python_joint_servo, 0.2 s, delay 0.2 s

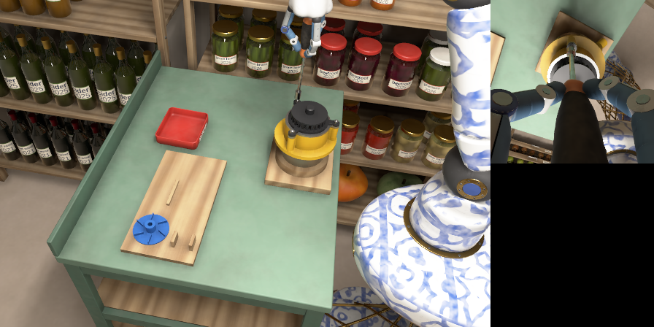R joints 18 17 -28 89 7 77 136, 396 -294 324, -2 0 -100, -100 5 2, 19, tips 0 -15 145, 16 10 146, -15 9 147. Torso joints 586. Base. Camera 386 595 879, 10 -67 -73, -98 -18 3
arm.servo_j([0.323, 0.304, -0.494, 1.546, 0.130, 1.337, 2.365])
arm.gripper.move(0.019)
arm.move_thumb(0.000, -0.015, 0.145)
arm.move_index(0.016, 0.010, 0.146)
arm.move_middle(-0.015, 0.009, 0.147)
torso.move(0.586)
base.move(0.000, 0.000, 0.000)

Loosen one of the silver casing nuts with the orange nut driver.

arm.servo_j([0.346, 0.302, -0.459, 1.571, 0.119, 1.306, 2.154])
arm.gripper.move(0.004)
arm.move_thumb(0.000, 0.000, 0.138)
arm.move_index(-0.009, -0.001, 0.131)
arm.move_middle(0.011, 0.000, 0.132)
